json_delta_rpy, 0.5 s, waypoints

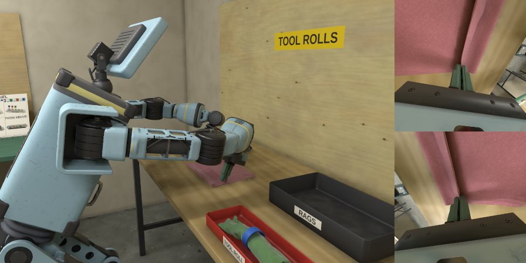R 554 -94 20, -41 0 -91, 91 0 -41, 2. L 557 151 21, -43 1 -90, -90 1 43, 2. Base. Camera 11 -1136 501, 37 90 -24, 92 -39 -2

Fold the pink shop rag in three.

{"right": {"position": {"x": -0.1, "y": 0.0, "z": -0.1}, "rotation": {"roll": -0.1, "pitch": -0.5, "yaw": 0.0}, "grip": 0.16}, "left": {"position": {"x": 0.3, "y": -0.6, "z": 0.0}, "rotation": {"roll": -0.1, "pitch": -0.6, "yaw": -0.1}, "grip": 0.16}, "base": {"forward": -0.1, "left": 0.2, "turn_left": 0.0}}
